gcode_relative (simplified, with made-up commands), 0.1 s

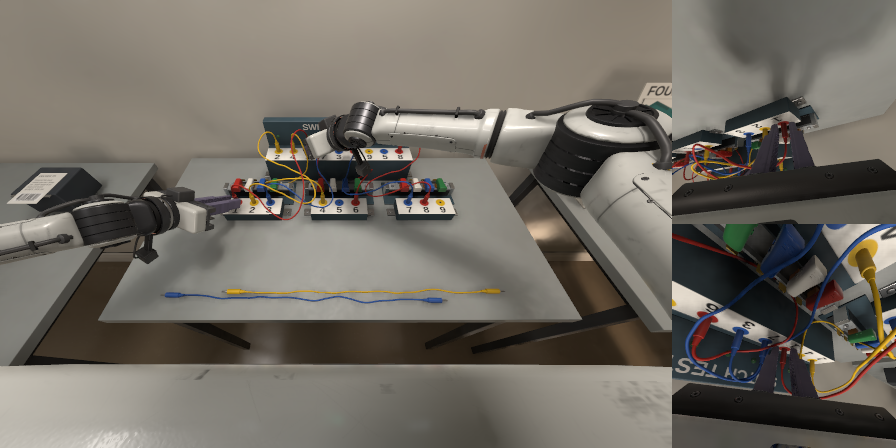R 684 70 99, 62 46 -64, -59 81 1, 20. L 526 272 52, 72 -28 -63, 37 93 1, 19. Base. Head 0 54. Camera 144 0 490, 58 0 -81, 0 -100 0

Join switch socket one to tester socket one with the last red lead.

T1 G91 G1 X-9.7 Y-7.3 Z13.8 A-1.2 B0.5 C0.7 S19.7
T2 G91 G1 X-10.7 Y4.7 Z13.5 A1.2 B0.7 C-0.7 S19.3
